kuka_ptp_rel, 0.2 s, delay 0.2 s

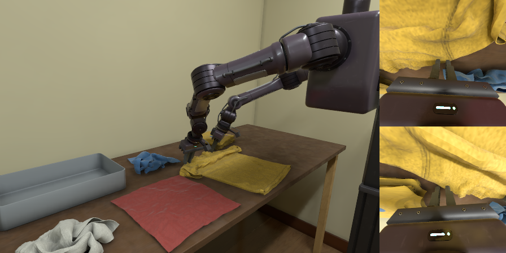R joints 70 9 -103 49 -43 -10 101, 640 -32 822, 34 17 -93, -45 89 0, 13. L joints 68 33 -100 71 -43 -21 115, 608 182 823, 37 -5 -93, 12 99 0, 14. Torso joints 820. Base. Camera -195 935 1271, 70 -67 -25, -69 -73 2

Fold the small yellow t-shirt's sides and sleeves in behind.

R: PTP_REL {A1 0.02, A2 0.52, A3 0.09, A4 1.09, A5 -0.06, A6 -0.51, A7 0.30}
L: PTP_REL {A1 -0.04, A2 0.10, A3 0.01, A4 0.29, A5 -0.01, A6 -0.18, A7 0.10}
